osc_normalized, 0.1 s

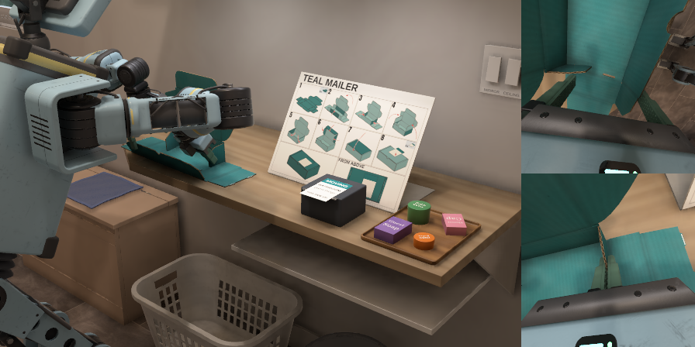R 552 -108 27, 62 -1 -79, -2 -100 0, 2. L 496 102 62, 18 -1 -98, -98 0 -18, 110. Base. Camera -672 -1470 738, 67 64 -38, 68 -73 -2

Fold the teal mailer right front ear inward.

[0.000, 0.000, 0.000, 0.000, 0.000, 0.000, 1.00, 0.033, 0.001, 0.004, 0.000, 0.000, 0.000, -1.00, 0.000, 0.000, 0.000]
